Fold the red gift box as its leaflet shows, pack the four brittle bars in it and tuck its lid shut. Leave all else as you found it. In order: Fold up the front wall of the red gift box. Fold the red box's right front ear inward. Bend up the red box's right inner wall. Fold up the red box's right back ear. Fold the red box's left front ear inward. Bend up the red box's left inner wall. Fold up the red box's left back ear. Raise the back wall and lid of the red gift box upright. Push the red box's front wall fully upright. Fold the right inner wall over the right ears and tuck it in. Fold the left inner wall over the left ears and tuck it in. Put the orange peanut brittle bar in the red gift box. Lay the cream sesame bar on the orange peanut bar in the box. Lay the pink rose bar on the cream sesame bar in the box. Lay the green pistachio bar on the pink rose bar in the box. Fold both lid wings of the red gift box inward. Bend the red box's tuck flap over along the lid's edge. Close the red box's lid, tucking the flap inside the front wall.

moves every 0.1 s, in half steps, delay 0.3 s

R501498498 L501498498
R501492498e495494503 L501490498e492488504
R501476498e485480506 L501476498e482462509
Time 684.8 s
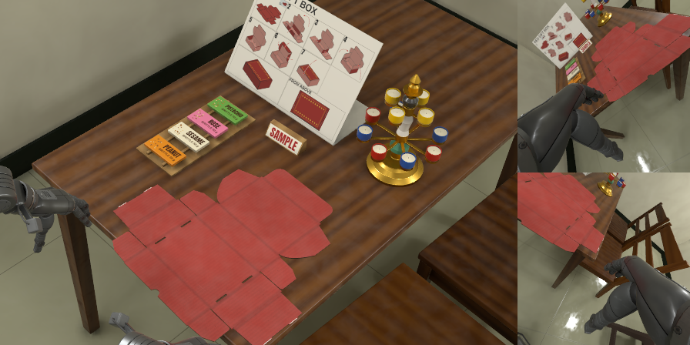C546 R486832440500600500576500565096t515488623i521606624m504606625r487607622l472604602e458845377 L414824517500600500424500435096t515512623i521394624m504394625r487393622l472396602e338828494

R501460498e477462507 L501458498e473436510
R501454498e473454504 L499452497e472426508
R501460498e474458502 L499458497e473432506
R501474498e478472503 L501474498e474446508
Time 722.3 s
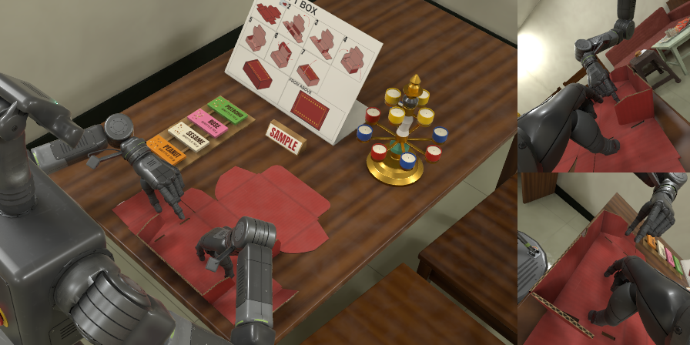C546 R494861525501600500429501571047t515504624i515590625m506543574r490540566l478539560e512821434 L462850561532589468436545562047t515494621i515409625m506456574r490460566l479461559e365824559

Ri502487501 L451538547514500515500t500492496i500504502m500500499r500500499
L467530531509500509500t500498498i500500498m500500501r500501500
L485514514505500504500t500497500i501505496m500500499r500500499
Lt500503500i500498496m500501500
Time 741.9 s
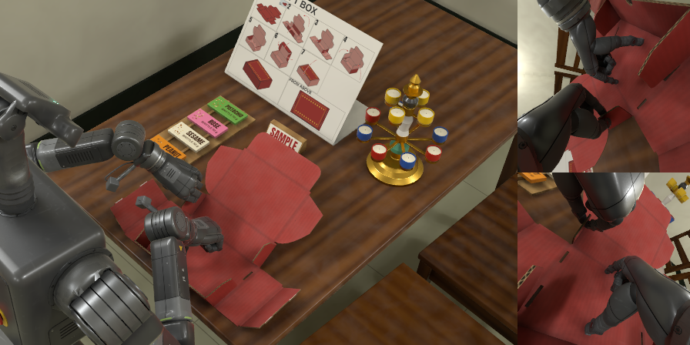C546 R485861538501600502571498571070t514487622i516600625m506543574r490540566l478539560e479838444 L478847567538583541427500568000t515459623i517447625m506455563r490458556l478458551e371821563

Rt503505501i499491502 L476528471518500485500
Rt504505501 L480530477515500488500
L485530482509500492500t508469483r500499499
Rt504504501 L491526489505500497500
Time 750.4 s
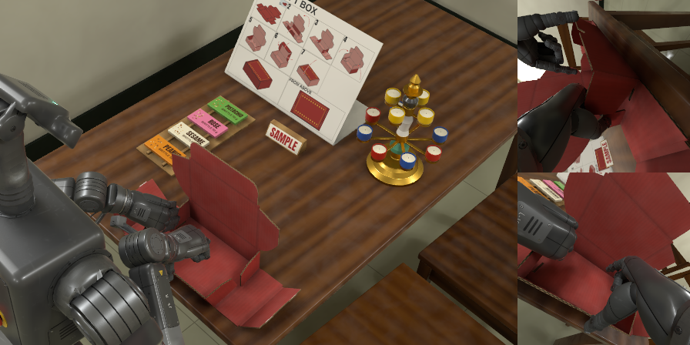C546 R480846519512598513566482573071t515488623i515605624m506543574r490540566l478539560e480839428 L469854556551561561423501564000t516458623i516447625m506455563r490457556l478458551e350829542

R521502520 L500510500511500491500
L500510500513500492500
L500510500514500490500
R502500501t500502501 L500510500514500490500
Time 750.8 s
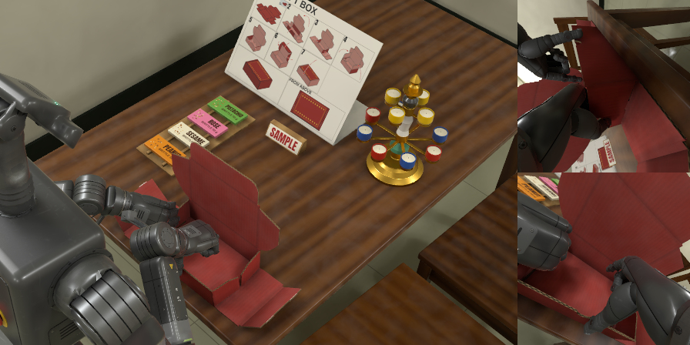C546 R485847525511599513566483573073t515487623i515606624m506543574r490540566l478539560e483838432 L469854556554555564423501564000t516458623i516447625m506455563r490457556l478458551e349830540

L498512499511500491500
L498510499508498494500
Rt500503501 L500510500506498496500
L500510500505500497500
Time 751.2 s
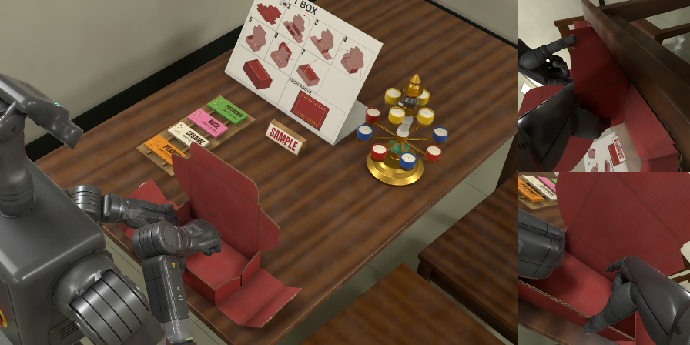C546 R486847525511598513566483573073t515487623i515606624m506543574r490540566l478539560e483838432 L469854556558545568424501565000t516458623i516447625m506455563r490457556l478458551e346831535

L500512500
hold
hold
hold
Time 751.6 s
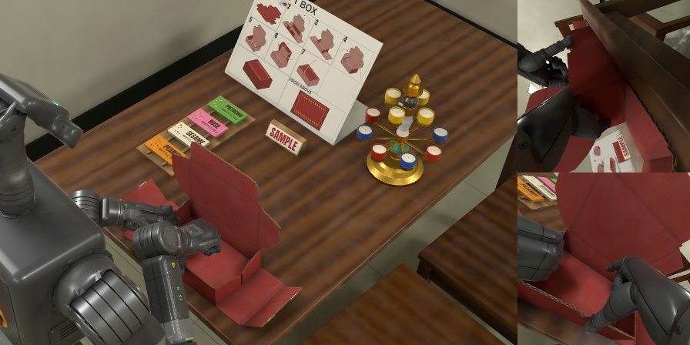C546 R486847525511598513566483573072t515488623i515606624m506543574r490540566l478539560e483838432 L469854556559541570423501564000t516459623i517447625m506455563r490457556l478458551e346831533

L500512500505500497500
L500514500508500496500
L498514499508500496500
hold
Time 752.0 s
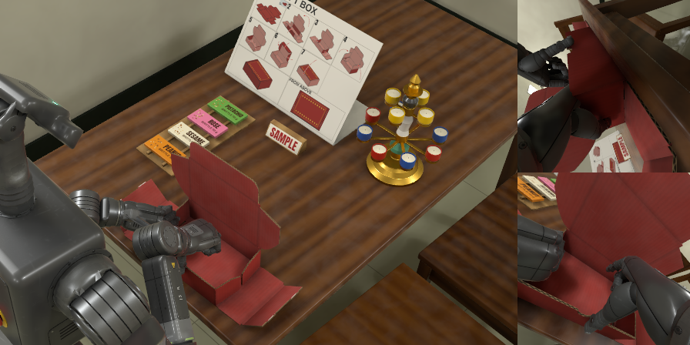C546 R486847525511598513566483573072t515488623i515606624m506543574r490540566l478539560e483838432 L469854556559541570423501564000t516458623i517447625m506455563r490457556l478458551e346831533

hold
R494472494500498500500i500498501
R491448482502494501500t500501500i499492501
R511440472504486506500i500489502
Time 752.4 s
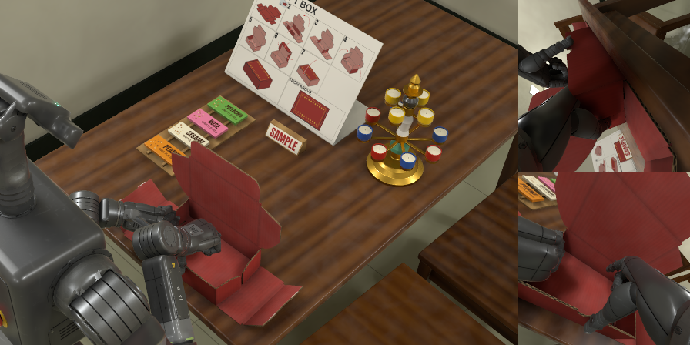C546 R486847525511598513566483573072t515488623i515606624m506543574r490540566l478539560e483838432 L469854556559540570423501564000t516459623i517447625m506455563r490457556l478458551e346831532

R542458461504478512500t500499500i500488501
R574482449509468518500i500495499
R590502437511462523500
R599512430515458526500i500495499e585418334
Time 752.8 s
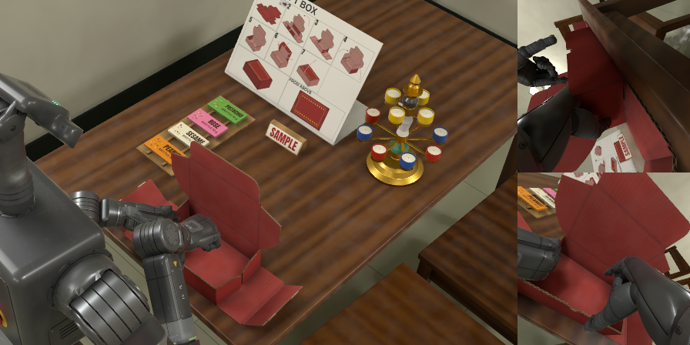C546 R487838520507599516560483578064t515489623i515592627m506543574r490540566l478539560e488837429 L469854556559540570423501564000t516459623i517447625m506455563r490457556l478458551e346831532

R597510429515456526500i500491499
R594508434515458526500i500490500
R587508440513462525500t500515503m500500499r500500499e544408411
R585510442514470528500t500507501i500498500m500501500r500500499e514448446
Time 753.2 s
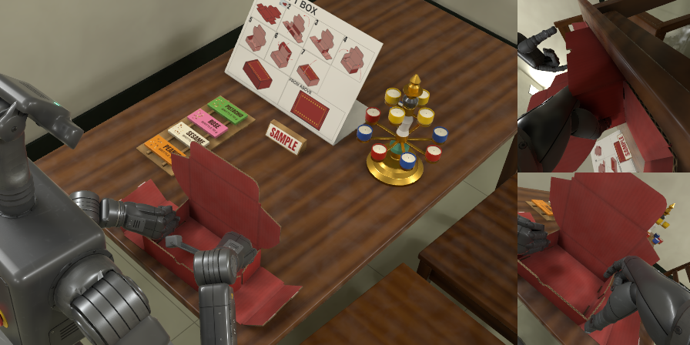C546 R502839509489597522542484589062t515488623i515587626m506543574r490540566l478539560e500828408 L469854556559540570423501564000t516459623i517447625m506455563r490457556l478458551e346831532

R585512440515478532500t500510501i500499500r500500501e496478467
R585514435516492539500t500509499r500500501 Lt506470484i507531481
R583516433515504543500t500510500
R568536442508514545500t500509500m500499500
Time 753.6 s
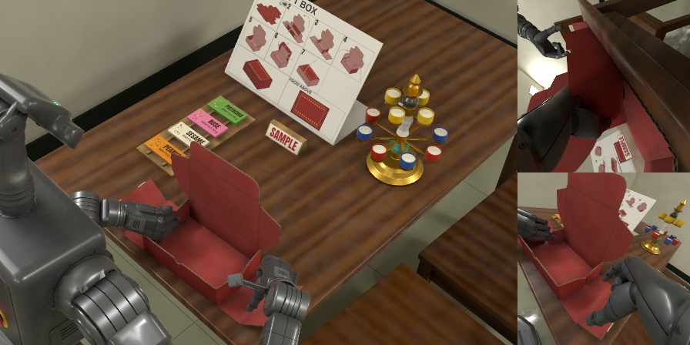C546 R521841495463589526522481596049t515498625i515579625m506544574r490540566l478539560e509810387 L469854556559540570423500564000t516459623i517447625m506455563r490457556l478458551e346831533

R544558462497518541500t500504500i500497500
R517582487486520537500t501514499i502484497m500500498r500500498l501500499
R497596503477520532500t500500499i500501500m500501500r500500499l501500500 L497514501
R479578520480516523500t500503500m500500501
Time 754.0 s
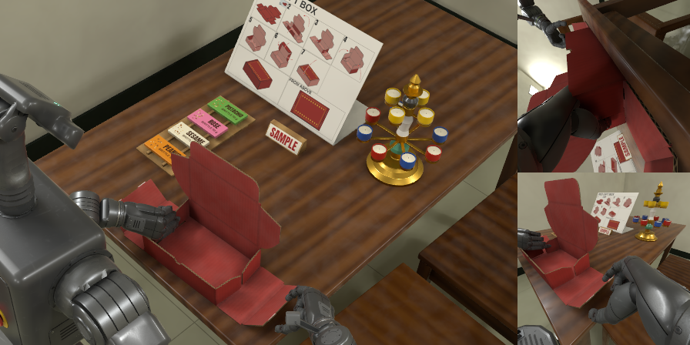C546 R534845484444575535532481593038t515508625i515579626m506544574r490540566l478539560e507811385 L469854556559540570423500564000t516459623i517447625m506455563r490457556l478458551e346831533

R464538532i499509501m500500501r500500501l500500501
R455506542
R453498541
R466492533519490494500
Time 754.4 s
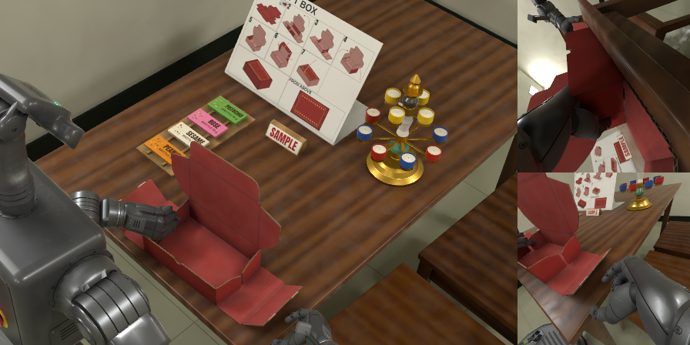C546 R532861485434567534545499589033t515513624i515578626m506544574r490540566l479539559e505816389 L469854556559540570424500564000t516459623i517447625m506455563r490457556l478458551e346831533

R484486518549476487500
R499480510572468473500
R499478510580464463500
R498476518574460455500
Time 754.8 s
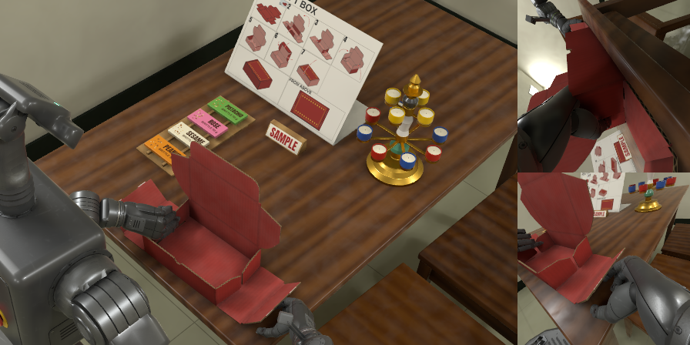C546 R524860492434566536541491591032t515514625i515579625m506544574r490540566l479539560e502818391 L469854556559540570423500564000t516459623i517447625m506455563r490457556l478458551e346831533

R498472525563454451500
R494470532549452453500
R491470533542452457500
R484472535534458461500i500503501
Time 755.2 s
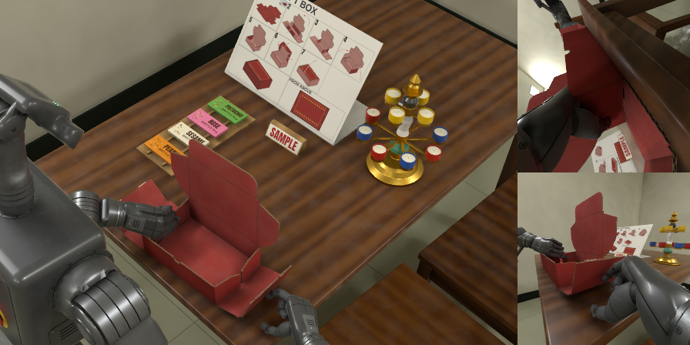C546 R524855494439560552510441580031t515514625i515578625m506544574r490540566l479539560e496828401 L469854556559540570424501565000t516459623i517447625m506455563r490457556l478458551e346831533

R482472536530462466500
R477476537521472473500i500503500
R473480535515480482500i500503500
R469484536508490490500e501502515
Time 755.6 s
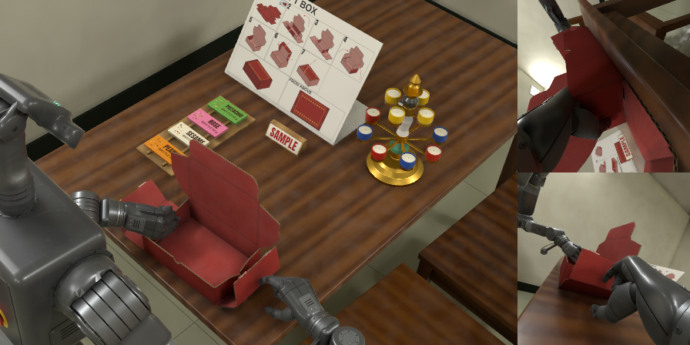C546 R522850500441563551468424557031t515514625i515577626m506544574r490540566l479539560e503828416 L469854556559540570424501565000t516459623i517447625m506455563r490457556l478458551e346831533

R465486535i500503500
R468488532499498496500
R472486528497496491500
R475488525496496488500
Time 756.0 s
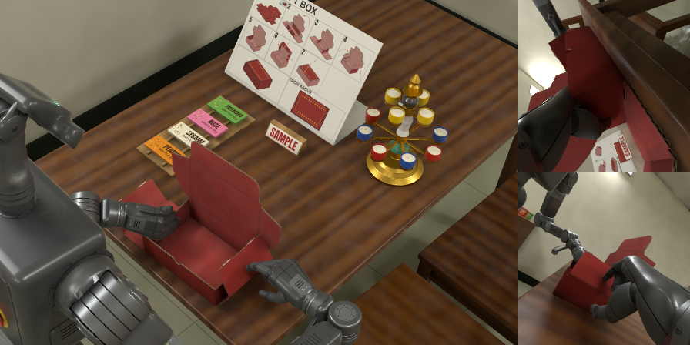C546 R517846507442564550454424545032t515514625i515579626m506544574r490540566l479539560e505827422 L469854556559540570423500564000t516459623i517447625m506455563r490457556l478458551e346831532

R473494525493498489500
R473506525i500499500
R475516523497500497500
R481524519
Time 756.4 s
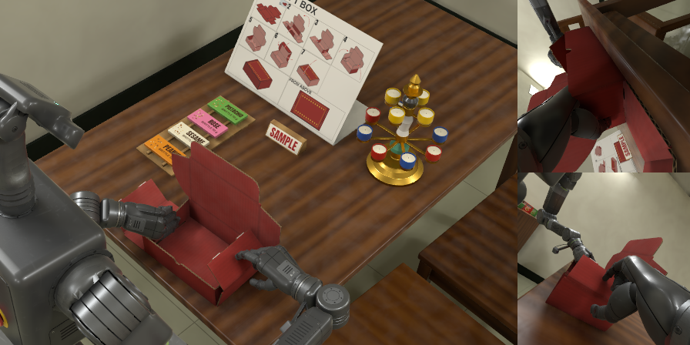C546 R511844513445570547447428545033t515514625i515581625m506544574r490540566l479539560e504828424 L469854556559540570423500564000t516458623i517447625m506455563r490457556l478458551e346831532

R487530515
R491532509i500499500
R494530506i500498500
R496522505
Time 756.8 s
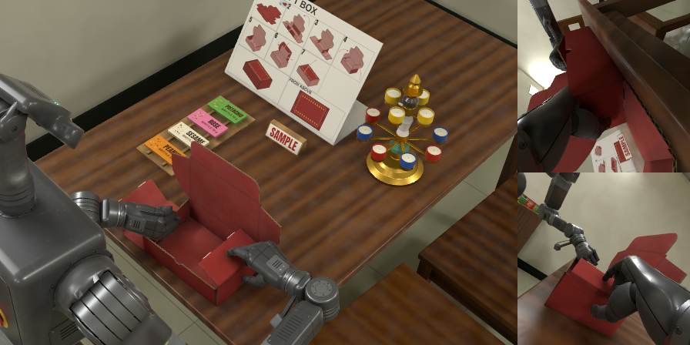C546 R507847516446571546446429546033t515514625i515580625m506544574r490540566l479539560e503829425 L469854556559540570423500564000t516458623i517447625m506455563r490457556l478458551e346831532

Ri501497500
Rm500499501
hold
Ri500497500
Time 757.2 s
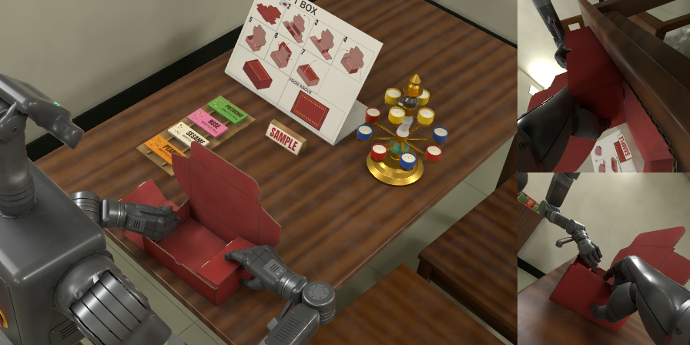C546 R506851517446570546447429546033t515514625i515580625m506544573r490540566l479539560e501830427 L469854556559540570423500564000t516459623i517447625m506455563r490457556l478458551e346831532

R497510503t500508499i500492499r500500499l500500499
R495510503495500496500m500499499r500500498l500500498
R493512502492500493500t500508499 Lt507471485
R493512502487500487500t500508499i501493500m500499498r500500498l500501498
R496510501482498484500
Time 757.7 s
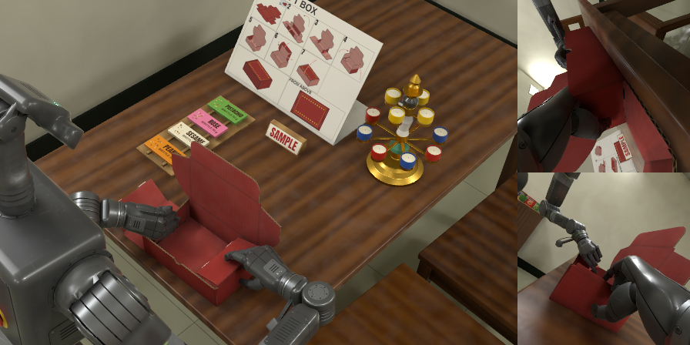C546 R506851517447571547446429546030t515516624i515579625m506544573r490540566l479539559e501830426 L469854556559540570423500564000t516459623i517447625m506455563r490457556l478458551e346831532

R496508501481498481500t500507499i500493499
R496508499481500481500t500507499i500493499r500501499
R496508499481500481500m500500501
R498506499481500481500i501494500
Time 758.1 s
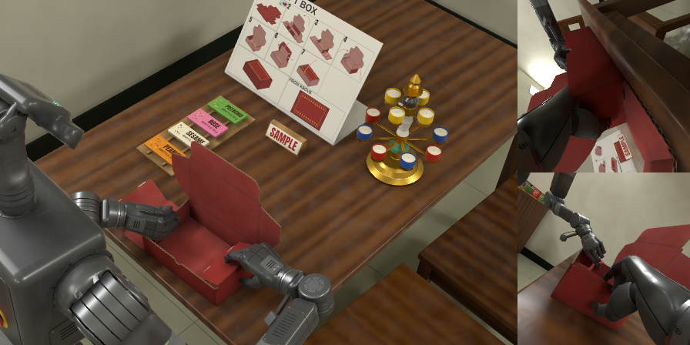C546 R506852517455580539439440552023t515521624i515575625m506544570r490540564l478540557e503828425 L469854556559540570423500564000t516459623i517447625m506455563r490457556l478458551e346831532

R498506499482500484500t500503500i501493499
R499506497484500484500t500503500
R499506497486500485500t501503500i501494499
R498506499486500485500t500503500
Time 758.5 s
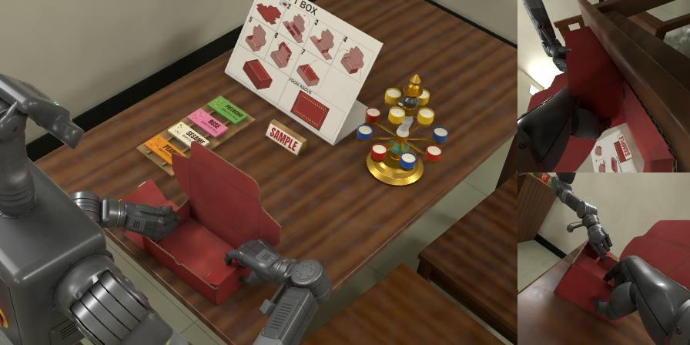C546 R507852516464588531433453558018t515525623i515572625m506544569r490541563l478540557e506827424 L469854556559540570423500564000t516459623i517447625m506455563r490457556l478458551e346831532

R498506499486500485500i501494500
R498506499489498488500t500502500
Rt500502499i500493499
Rt500503500
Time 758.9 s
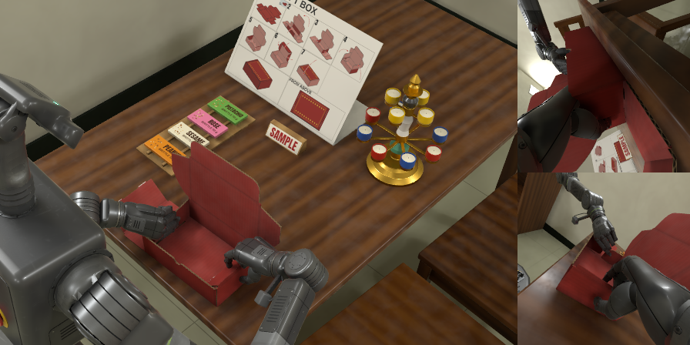C546 R507852516474594523429465562013t516529623i515570625m506544568r490541563l478540557e508825424 L469854556559540570423500564000t516459623i517447625m506455563r490457556l478458551e346831532

R501500503500500500500i501493499 L501500503500500500500
Rt500502500
Rt500504499i501491498m500500502l501500499
Rt500506499m500500501r500500499
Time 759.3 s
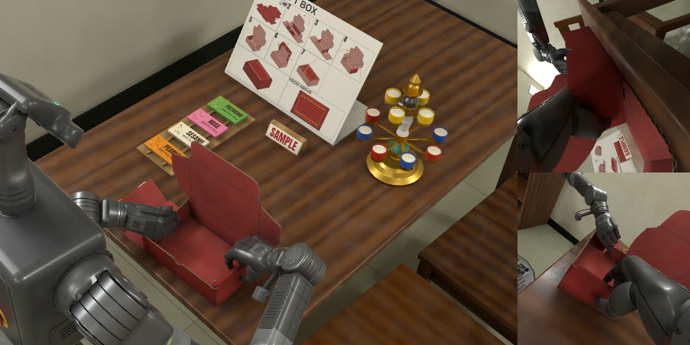C546 R507852516477595520428470562010t516531623i515568625m506543568r490541563l478540557e509824424 L469854556559540570423500564000t516459623i517447625m506455563r490457556l478458551e346831532

hold
Rt500507498i501492498
Rt500509498i501490498
R500502500t500510497i501489497m500501500r500500499l500500499 L498504499
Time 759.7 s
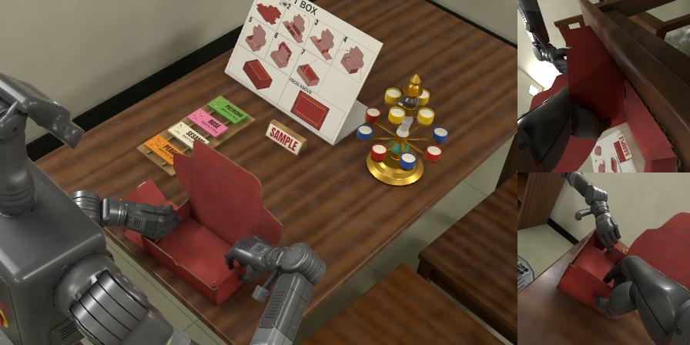C546 R507852516477595521428469562008t516532623i515566625m506543569r490541562l479540556e509824424 L469853556559540570423501564000t516459623i517447625m506455563r490457556l478458551e346831533

R501506498496500499500t501511497i502488497 L496512499503500499500
R499510496493500496500t501512496i502487497m500500499 L496518499505500497500
R499510496493500496500t501513496i502486496r500501499 L496520499505500497500
R499510496495500496500t501514496i502484496l500500499
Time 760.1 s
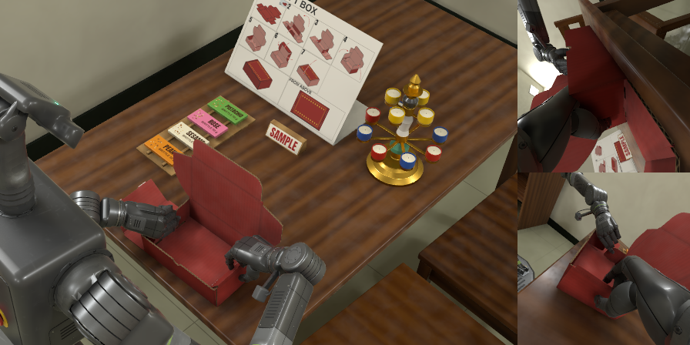C546 R507852516478595520428470562007t516533623i515565625m506544568r490541561l479540555e509824424 L469853556559539570423501564000t516459623i517447625m506455563r490457556l478458551e346831532

R501508498494500498500t502515495i503483495 Lt504469484i507530482
R501508498495500496500t502516495i503482494r499500499 L496518501
R501508498495500496500
R501508498495500496500t502517494i503480493m500500499r500500499l500501499
